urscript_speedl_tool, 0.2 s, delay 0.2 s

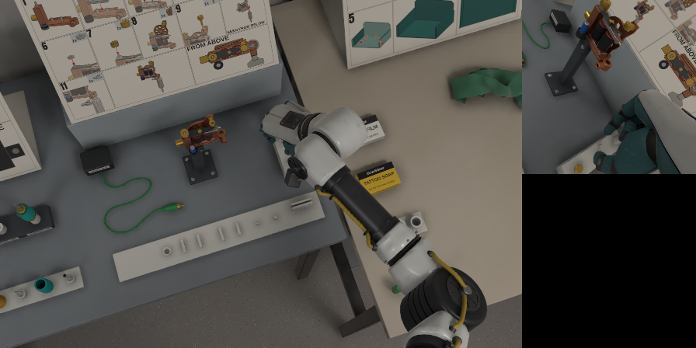R 37 1195 427, 0 100 0, -79 0 61, 13, tips 15 27 124, 15 66 126, 6 44 74, -10 40 66, -21 39 60. Base. Camera 1327, 0 96 29, 100 0 0

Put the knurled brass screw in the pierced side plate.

speedl(in_tool([-0.002, -0.019, 0.067, 0.00, 0.01, -0.08]), a=5)
rq_move(220)
set_thumb([0.000, 0.000, 0.000])
set_index([0.000, 0.000, 0.000])
set_middle([0.000, 0.000, 0.000])
set_ring([0.000, 0.000, 0.000])
set_little([0.000, 0.000, 0.000])
set_base([0.000, 0.000, 0.00])
